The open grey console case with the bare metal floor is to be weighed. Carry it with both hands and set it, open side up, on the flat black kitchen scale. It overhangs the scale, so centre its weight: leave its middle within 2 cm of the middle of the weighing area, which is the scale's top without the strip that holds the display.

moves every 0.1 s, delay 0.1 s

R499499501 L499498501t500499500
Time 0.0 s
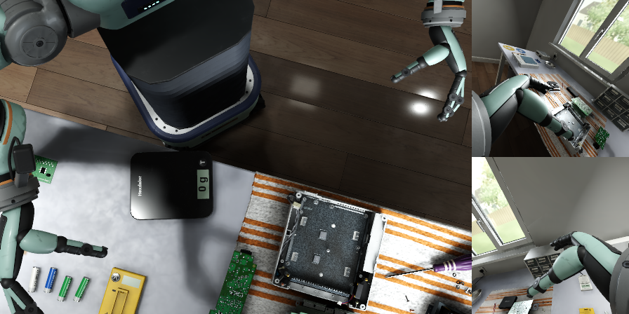C582 R453643231577538449448491415081t513490603i518589604m503590605e361649286 L574694300440531427421489560080t513510603i518411604m503411605e578728402

R501502501499498500500t500506501i500494501m500494500 L499499498t500498501i500503501m500501500
R506506500499495500500t500511501i500489501m500488500 L499500494501499499500t500491503i500506502m500503501
R511512499498491500500t500511501i500488501m500488500 L498501489503498498500t500497501i500502501m500503500
R515517499496487500500t500512500i500489500m500488500 L497501484503497497500t500494502i500502501m500501500
R517520499495485500500t500511500i500489500m500488500 L497502480504497497500t500487502i500507502m500503500
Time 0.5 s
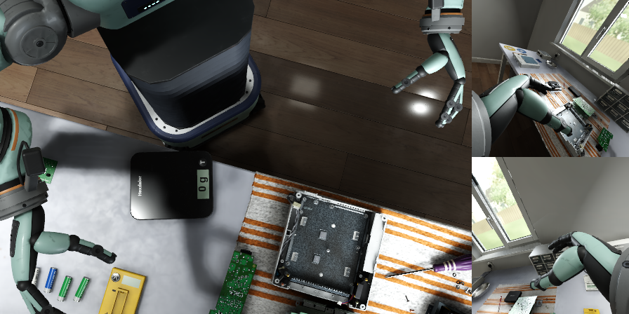C582 R457647231582537456456489411065t513500605i518577606m503578605e361651284 L573695297442534426420489559078t513505605i518415606m503413606e579727400

R519522499495484501500t500512500i500489500m500488500 L497503479504497497500t500478502i499513503m500506501
R520523501494483502500t500505500i500499500m500499500 L496503479504496496500t500503499i500498499m500500499
R520523503493483502500t501516498i500492499m500496499 L496504479504496496500t500501500i500499500m500502500
R520523503493483502500t500503500i500497500m500497500 L496504479504497497500t500515498i500492498m500499500
R520524503493483502500t500506499i500494499m500495499 L496505479504497497500
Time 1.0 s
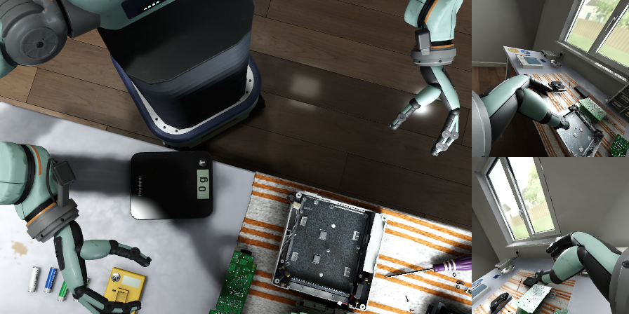C582 R469660231591536478486477404037t513517604i518565605m503567605e361664278 L572698284449544426415490552067t513497606i518419607m503416605e583724388

R520524503493483503500t501516496i500487497m500491498 L497505478504496497500m500499500e499499472
R519523504493484504500t500497500i500501500m500499500 L497505479504496497500e498500472
R519523505492484504500 L496506479504497497500e497499474
R520523506492484504500 L497507480504497496500
R520523506492484504500 L497507480504497496500
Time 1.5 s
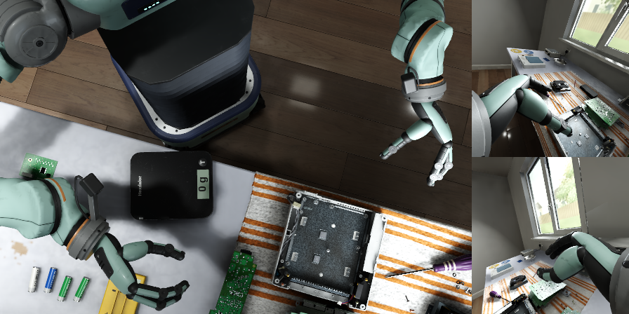C582 R480674234592540502518464408033t513517604i518563605m503563605e364677272 L570702272456552427412491546076t513506605i517418606m503415606e583722374

R520524506492485504500 L497508480504497497500
R520524506492485504500 L497508480504497497500
R519524506492485505500 L497508480504496497500
R518522506492487505500 L497509481504497497500
R516519506493488505500 L497510481504497497500
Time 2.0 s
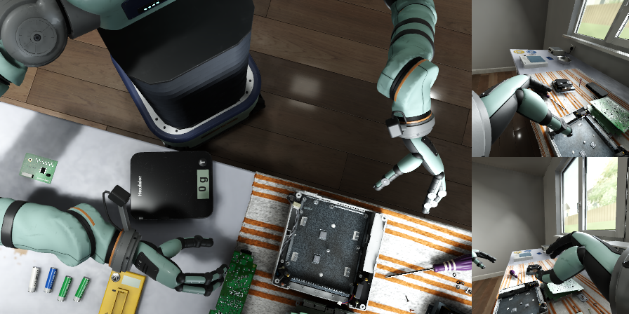C582 R491689237585549521545454424037t513515604i518564605m503564605e372681265 L569708260464561429409493540077t513506605i517417606m503415606e581722362

R516518506494489504500 L497510481503497497500
R515518505495490504500 L497510482503497497500
R515519506495490505500 L497511482504497497500
R516521506494489506500 L497512482504497497500
R520525505494488506500 L497512483503497497500
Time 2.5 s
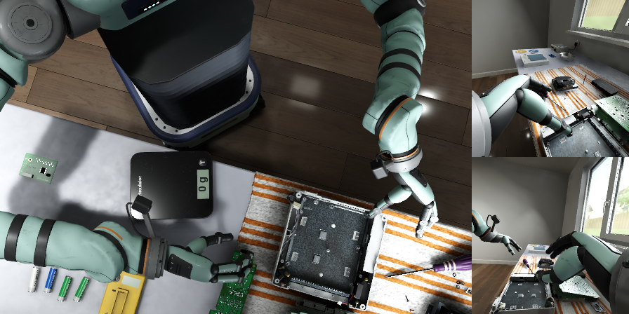C582 R500700240575558531563450441037t513515604i518564605m503564605e382673259 L568715249471568432406495535077t513506605i517417606m503415606e576721351

R523528505494487507500 L497513483503497497500
R526532504493486508500 L497514484504497497500
R529535503494485509500 L498514485504497497500
R529534500496487509500e557496489 L498513486503497497500
R527530498497490509500 L498513487502497498500
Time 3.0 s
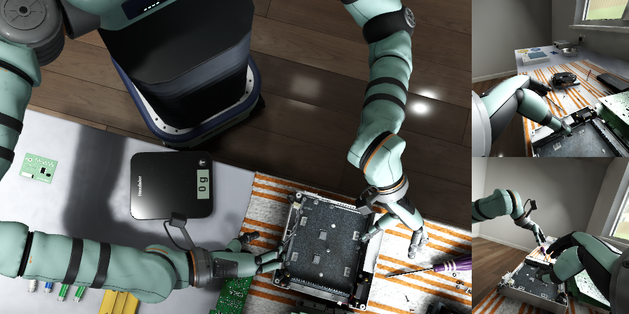C582 R513718241556571542582455466037t513515604i518564605m503564605e404668251 L567724239479574436404498529077t513506605i517417606m503415606e570721342

R522523497498493507500 L498510490502498498500
R515516497499496505500 L498507494502499498500
R508509499500498503500 L499503497501499499500
L499500500
hold
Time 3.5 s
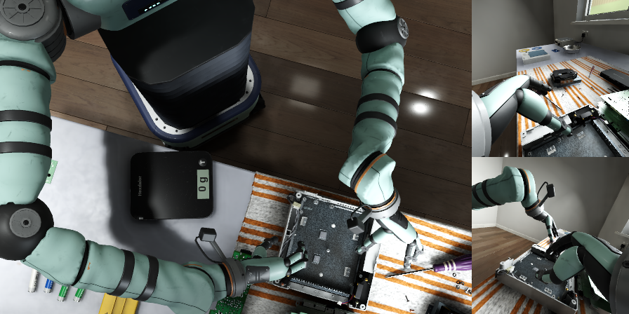C582 R522729240544577546590463476037t513515604i518564605m503564605e423669250 L567729234483577438403500526077t513506605i517417606m503415606e566720338

R500498501
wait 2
R499498501
R499497502 L499497502
L499496502
hold
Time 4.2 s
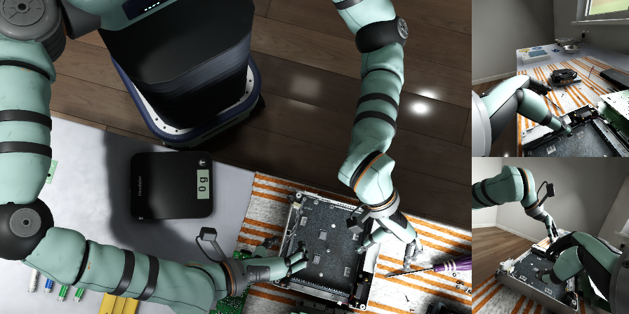C582 R522729240545577546589463476037t513515604i518564605m503564605e424669250 L566729235483577438403500526077t513506605i517417606m503415606e566720338

hold
R500500501t500501500 L500500501i500498499
R500507501t500505500i500495500m500496500 L499508501t500495500i500502500m500505500
R499516500 L499517500t500489500i500507500m500511500e500503503
R499523500i500495500m500496500 L499523500t500489500i501506499m500511500e500504504
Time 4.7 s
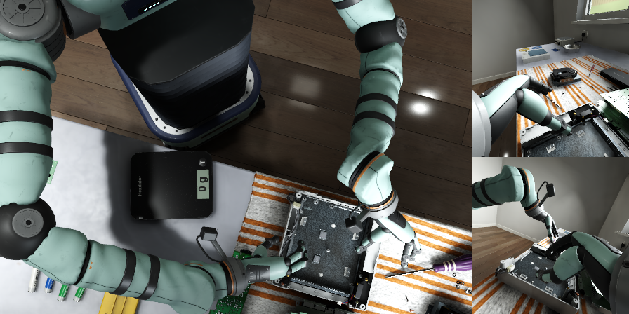C582 R522731240545577546590463476032t513517604i518562605m503562605e424670249 L566731235483577438404500526071t513503605i517420607m504418606e566721338

R500526501t500504500i500495500m500496500 L500527500t500491499m500511499
R500524501i500495500m500496500 L500526501t500491500i500505499m500512500
R500520501t500503500i500495500m500496500 L500521501t500490500i500509500m500512500
R499515501t500503500i500495500m500496500 L499515502t500489500i500510500m500512500
R499510501t500503500i500495500m500496500 L499510502t500490500i500510500m500512500
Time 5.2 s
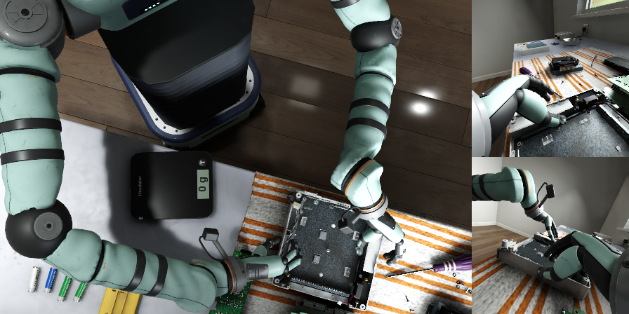C582 R522745239545577546589462476021t513522604i518554605m504556605e426680249 L566745234483577438404500526041t513487605i518431606m504437606e565724340

R500505502t500504500i500495500m500496500 L500505501t500490500i500512500m500512500
Ri500495500m500496500 L500502501t500490500i500513500m500506500
R499499501t499504500i500495500m500495500 Lt500494499m500502499
Rt499504500i500494500m500495500 Lt501489496i500506497m500505497
Rt500504500i500494500m500495500 Lt502478491i499512494m500511495
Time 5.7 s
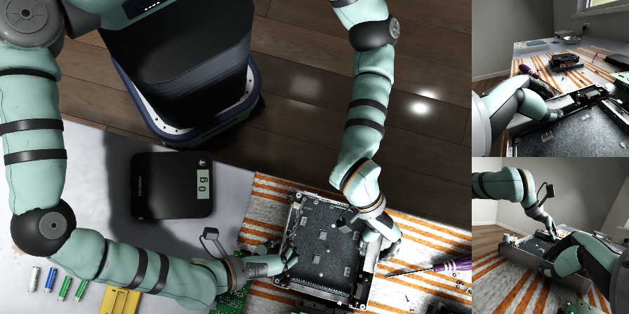C582 R522747240545577546589462476009t513527604i518547606m504549605e427683249 L566747234483577438404500526021t513478605i518445606m504444606e564725341

Rt500504500m500495500 Lt503470486i499517492m500514494
R500498501t500504500m500495500 Lt503471487
Rt500505498i500495498m500499499 Lt503470487i499518493m501515494
Rt502517493i499487494m500496497
Rt504528486i498480490m500493495
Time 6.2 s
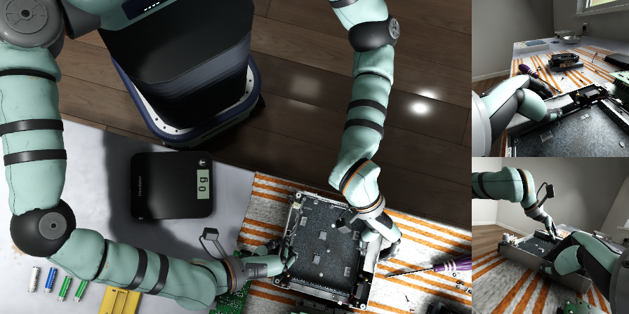C582 R522747239545577546589463476000t513530604i518542605m504543605e427683249 L566748234483577438404500526018t513476604i517445604m503445605e564726341

Rt504530484i496480489m501493496
Rt503531484i494478488m501494497
Ri496477487 L499498501
R500493501m500494497 L499493501
R500487501 L499487501
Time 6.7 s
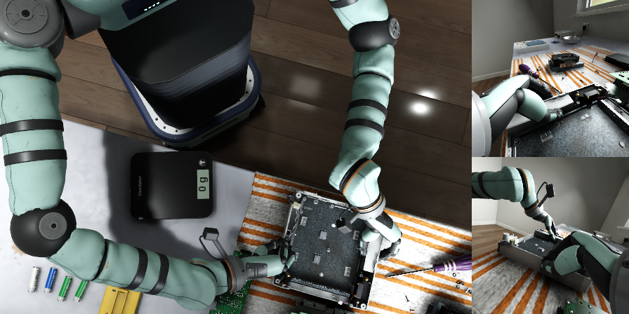C582 R522747239544577546590463476000t514532604i518541605m505540603e427683249 L566748234483577438404500526018t513476604i516445604m504445605e564726341

R500480502 L499480501
R500475503 L499475502e505490495
R499476502 L499476502
R500481501 L499482501
R500489501 L500489501
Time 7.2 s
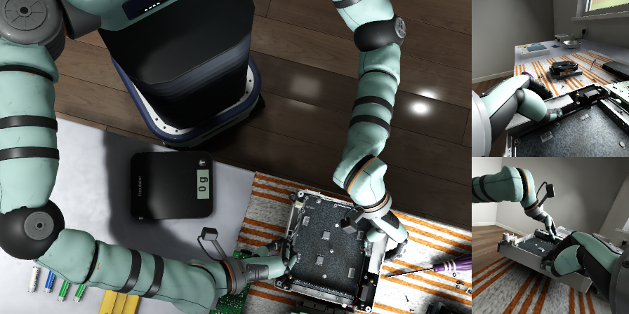C582 R522737240544577546590463476000t514532604i518541605m505540603e425675249 L566738234483577438404500526018t513476604i516445604m504445605e566723340

hold
L499497501
hold
hold
hold
R494494504 L494494504
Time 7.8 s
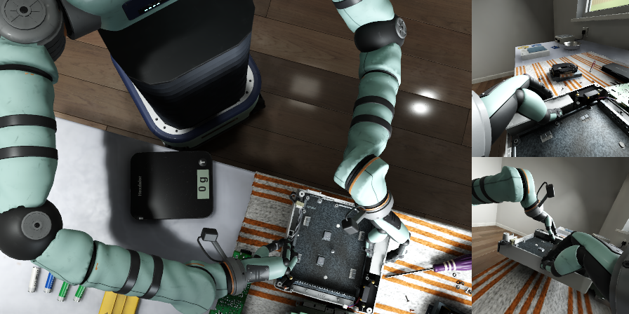C582 R522736239544577546590463476000t514532604i518541605m505540603e425674249 L566736234483577438404500526018t512476604i516445604m504445605e566722339

R487490507500501500500 L487490506
R478488511 L477488509500501500500
R469489513m499493496 L469488512
R462491516500501499500 L461491515500501500500
R457493519 L456494517500502500500e483513498
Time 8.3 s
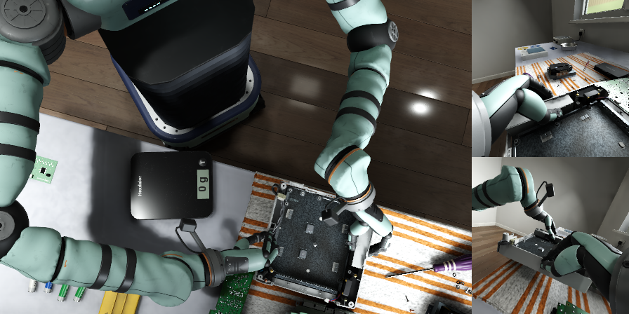C582 R511732244545577545589463474000t514532604i518541605m506540603e414669249 L555732238482577438404500527018t512476604i516445604m504445605e563725339

R455495520500501500500e460491509 L454495517e481512498
R455497520500501500500 L454497517500501500500e477513497
R455498520500501500500 L454498517500502501500e474514497
R454499520 L454500518t502470487i501517494e472514498
R455499520500501500500 L454499518500501500500e471513498
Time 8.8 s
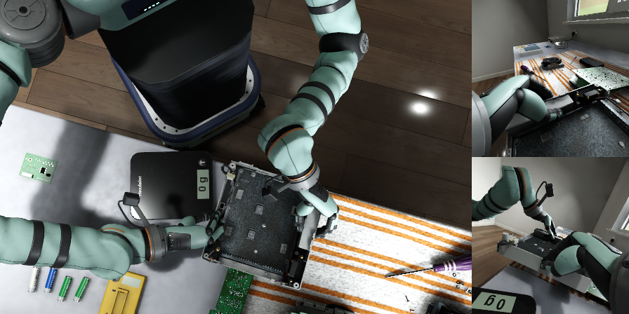C582 R486731254547577543588463472000t514532604i518541605m506540603e390665256 L530731247480576439405500530018t512476604i516445604m504445605e551733338

R455499521m498492495 L454498518500502500500e469511498
R455498521501501500500 L454498517e468510499
R455498520 L455499517500502500500e467509500
R456501520500501500500i497478488m500493496 L455500518500502500500e470507501
R457504520 L456503517e478502498
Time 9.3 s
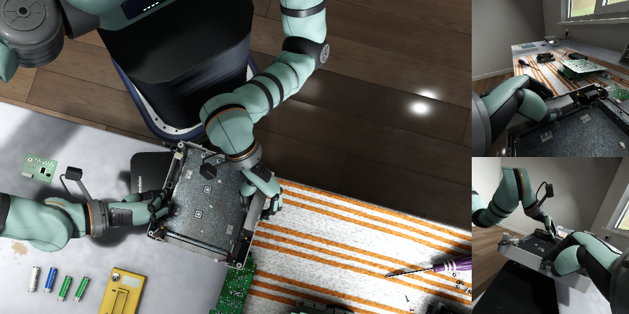C582 R461731264548577542587463469000t514532604i518541605m504540603e369662270 L505732256479576439406500533018t512476604i518445605m504445605e534739338

R461508518 L460508515500502500500e489498495
R467513515501500500500 L466513513e496497495
R474515512500501500500 L474515511e499497496
R480515509 L480515509500501501500e501497497
R486514507 L487513507e501499499
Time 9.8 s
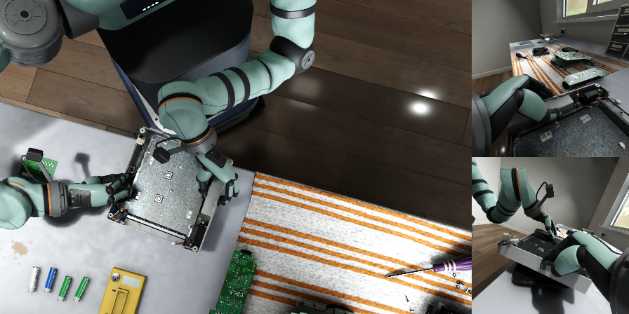C582 R443738271549577541587462467000t513532604i518541605m504540603e358661283 L486738262478576439406501534018t512476604i518445605m504445606e527739336

R492512505 L492511505
R496509503 L496508503
R499506501 L499505502
R500502501 L500502501
hold
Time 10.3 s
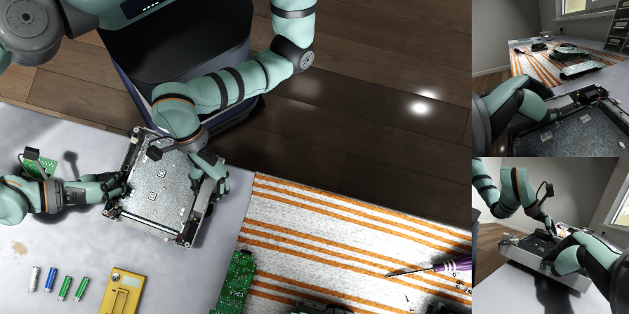C582 R439744272549577541587462468000t514532604i518541605m504540603e359662281 L483744263478576439406500535018t512476604i518445605m504445606e527740337

hold
hold
Rt501516494i499488495m500497498 Lt501484495i500509497m500508497
R501498501t499500500i500499500m500499500 L500498501t501500500i500501500m500501500
R501497501t500499500i501501500m500501500 Lt500501500i500499500m500499500
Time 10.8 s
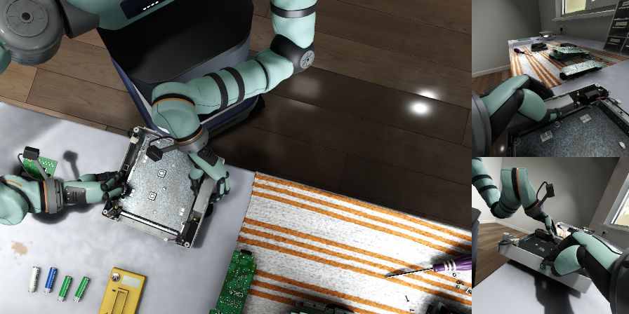C582 R439744273549577541587463468000t513532604i515542605m503540603e359662281 L483744263478576439406500535019t513477604i518445605m504445606e527740337

Rt501499500i502502501m500502500 L500497501t500501500i500498500m500498500
R500496501t501499500i501503501m500503500 L500496501t499501500i500498500m500498500
R500494501t500499499i501504500m500503500 L501494502t500502500i500498500m500498500
R499489499t500493499i501513500m500510501 L502489504500500500500t500509499i500492500m500492499
R497483498t499489500i500513499m500513502 L503483507t500508500i500491500m500492499
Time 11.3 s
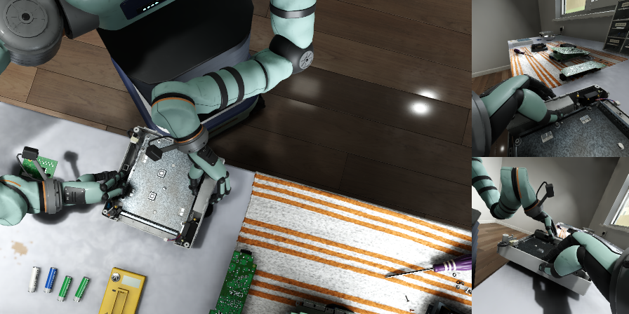C582 R439742272549577541587462468003t514528604i518544606m503543603e359662282 L483742264477576439406500535025t513480604i518442605m504442606e527740337

R494475500t499492501i500512500m500512502 L505475508i500494500e497498498
R491468504t499497501i500506499e488487527 L509469508e498496495
R484467513t500501500e489481533 L516468508e500498497
R477471521e493476537 L522471509e504500499
R475477525m500501500e498474535 L525477510e508500501
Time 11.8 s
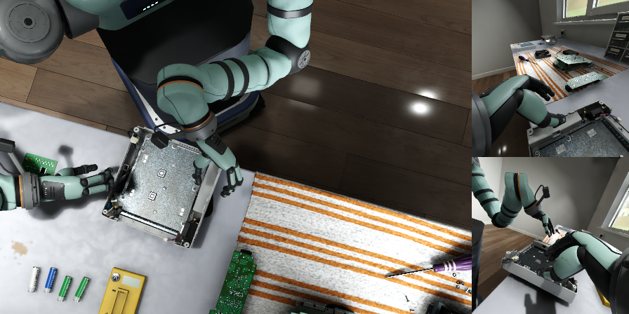C582 R433728275549577541587463467024t513520605i518557605m503557605e353655295 L489728267477576440406500535040t512487604i518434605m504434605e525740337

R476483524e502475529 L524483509e509501503
R481488519e505481518 L519489507e506502503
R487493512e505487508 L512493505e504502502
R494496506e503494501 L506496503
Re501499498
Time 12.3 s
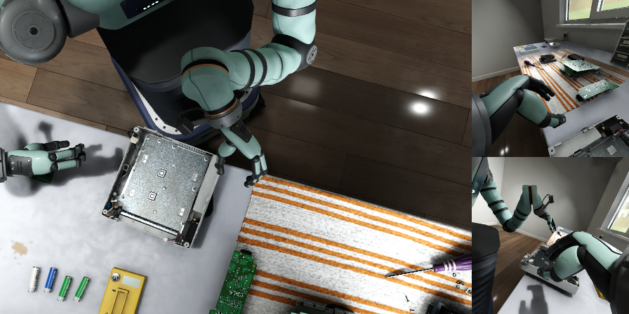C582 R423722284549577541587462467024t513521604i518557605m503558605e354643310 L498722271477576440406500535040t512487604i518434605m504434605e528741338

R500499502
hold
hold
hold
hold
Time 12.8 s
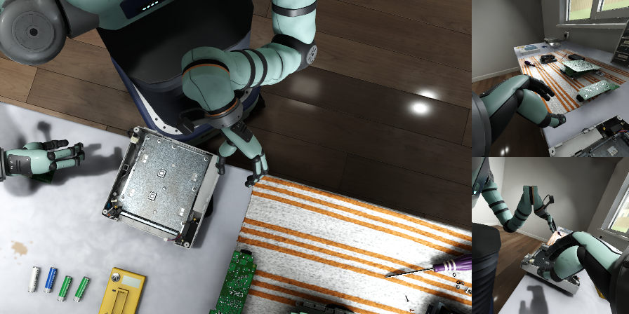C582 R423722284549577541587462468024t513521604i518557605m503558605e354642310 L499722271478576440406500535040t512487604i518434605m504434605e528741339

hold
hold
hold
hold
hold
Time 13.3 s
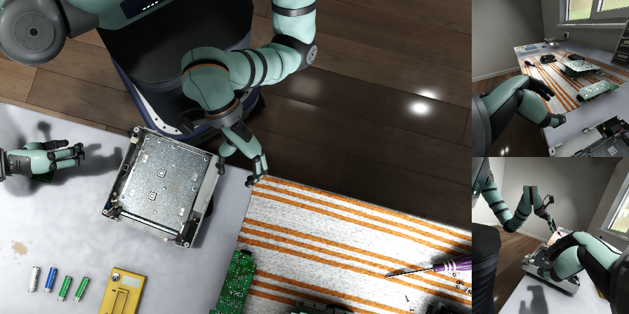C582 R423722284549577541587462468024t513521604i518557605m503558605e354642310 L498722271478576440406500535040t512487604i518434605m504434605e528741339

done
